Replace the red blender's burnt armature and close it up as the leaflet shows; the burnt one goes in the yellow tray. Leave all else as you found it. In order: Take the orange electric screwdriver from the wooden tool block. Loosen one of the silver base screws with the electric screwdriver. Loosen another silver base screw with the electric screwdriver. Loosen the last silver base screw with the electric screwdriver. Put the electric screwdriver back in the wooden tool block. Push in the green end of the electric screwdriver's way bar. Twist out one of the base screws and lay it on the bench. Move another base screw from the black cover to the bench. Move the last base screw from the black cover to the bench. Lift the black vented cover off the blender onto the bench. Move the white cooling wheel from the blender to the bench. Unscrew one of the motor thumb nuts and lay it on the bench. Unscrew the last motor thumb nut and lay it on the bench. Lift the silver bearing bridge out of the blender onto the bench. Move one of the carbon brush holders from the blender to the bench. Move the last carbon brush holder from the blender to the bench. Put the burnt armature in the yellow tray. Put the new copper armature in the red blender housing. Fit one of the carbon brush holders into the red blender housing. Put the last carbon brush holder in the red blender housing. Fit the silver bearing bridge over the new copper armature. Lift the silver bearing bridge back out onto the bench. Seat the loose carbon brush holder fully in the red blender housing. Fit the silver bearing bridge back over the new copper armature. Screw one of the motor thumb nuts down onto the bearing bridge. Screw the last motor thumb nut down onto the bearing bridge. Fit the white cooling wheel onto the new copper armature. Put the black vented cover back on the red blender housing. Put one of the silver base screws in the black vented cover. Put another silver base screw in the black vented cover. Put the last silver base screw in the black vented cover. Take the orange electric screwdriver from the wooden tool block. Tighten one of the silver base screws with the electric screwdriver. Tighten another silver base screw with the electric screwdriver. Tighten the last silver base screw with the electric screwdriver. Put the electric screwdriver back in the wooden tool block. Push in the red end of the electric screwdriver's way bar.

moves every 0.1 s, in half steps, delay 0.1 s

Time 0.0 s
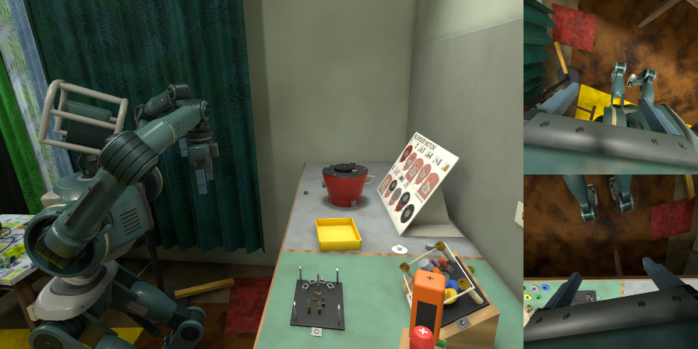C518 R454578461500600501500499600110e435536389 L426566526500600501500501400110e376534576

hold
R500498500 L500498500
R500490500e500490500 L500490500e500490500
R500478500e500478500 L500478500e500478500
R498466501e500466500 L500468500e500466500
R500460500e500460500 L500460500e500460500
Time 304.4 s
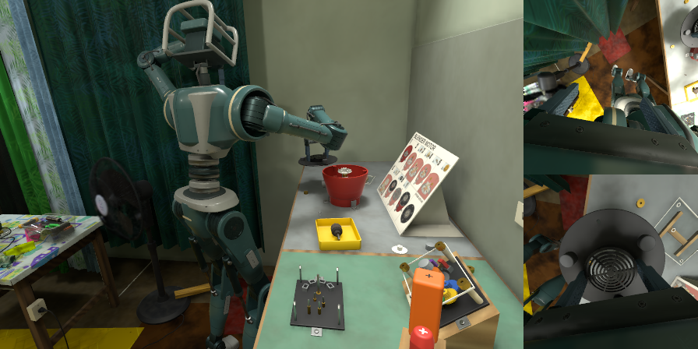C518 R560601595500600501595500530085e561562523 L444512621499600500569500428110e372479622

R545466401e531458403
R546476400e520468400
R546482400
R545488401
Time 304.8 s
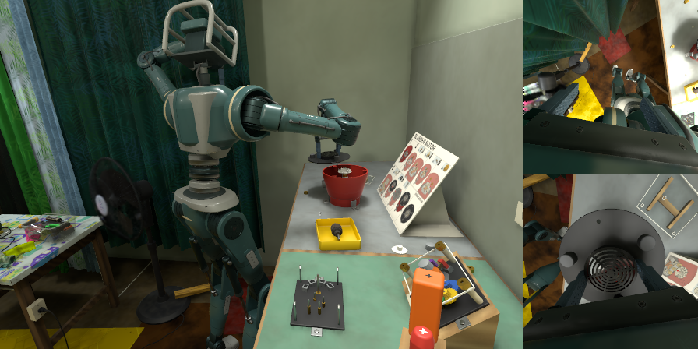C518 R569595575500600501595500530085e567554503 L444512621499600500569501428110e372479622

R545496401
R542506408
R531522434499498498500
R518534462
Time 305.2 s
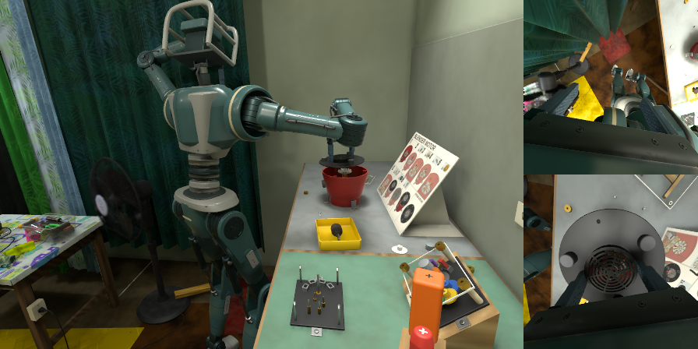C518 R578594555500600501595500530085e566550483 L444512621499600500569501428110e372479622

R507526486
R502510496
hold
hold
R498508501502500506500
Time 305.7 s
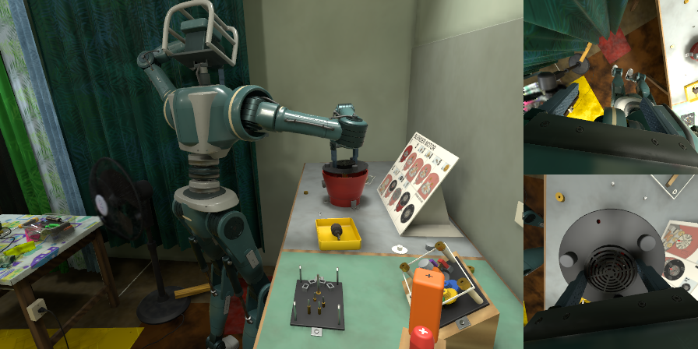C518 R579599552500600500595500531085e565550478 L444512621499600500569501428110e372479622

R498516501504502509500
R500514500503502508500
hold
hold
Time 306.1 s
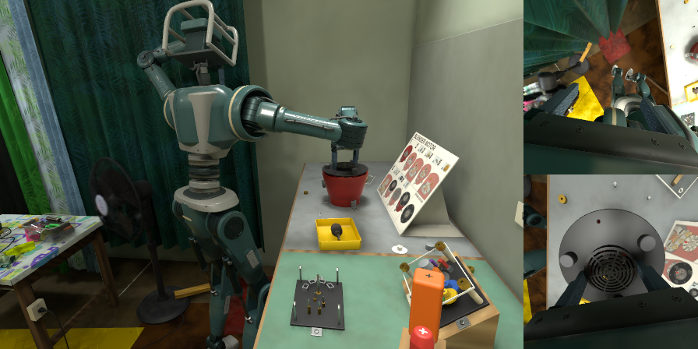C518 R579601552495600502595504530085e564551478 L444512621499600500569501428110e372479622

hold
R500502500
R500506500
R500510500
R500512500
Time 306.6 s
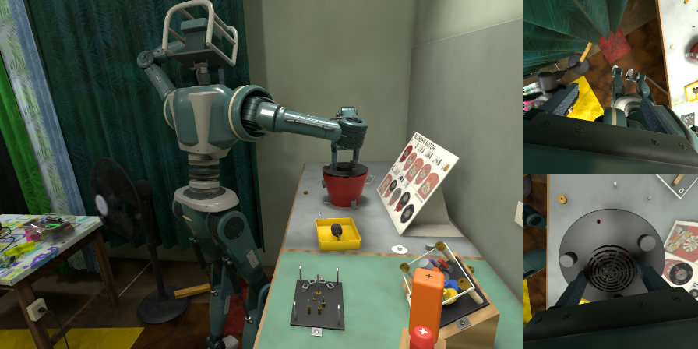C518 R579602552496600502595504530085e564551478 L444512621499600500569501428110e372479622

R500512500
R498512501
R500500500
hold
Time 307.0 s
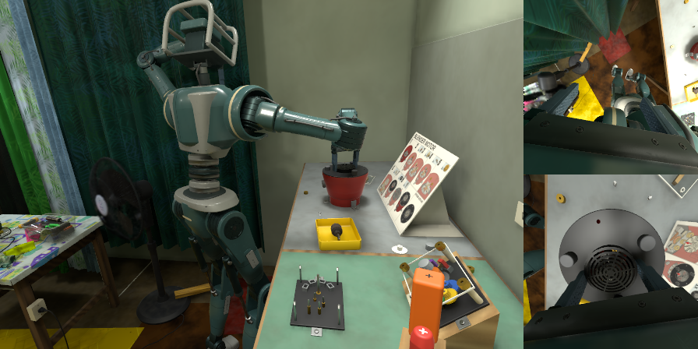C518 R579603552496600502595503530085e564552478 L444512621500600500569501428110e372479622

hold
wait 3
R497500499500498500500
hold
hold
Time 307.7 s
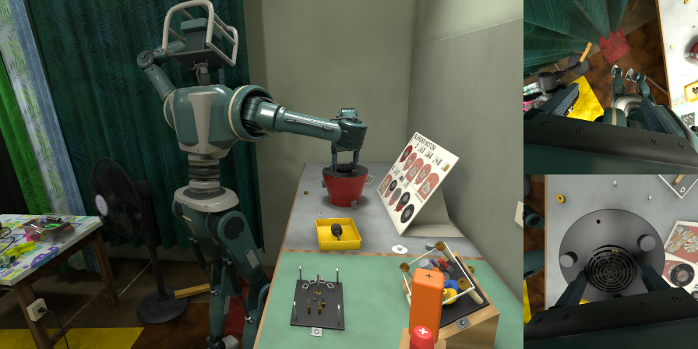C518 R579603552496600502595503530085e564552478 L444512621499600500569501428110e372479622

hold
R497500499500498500512
hold
hold
hold
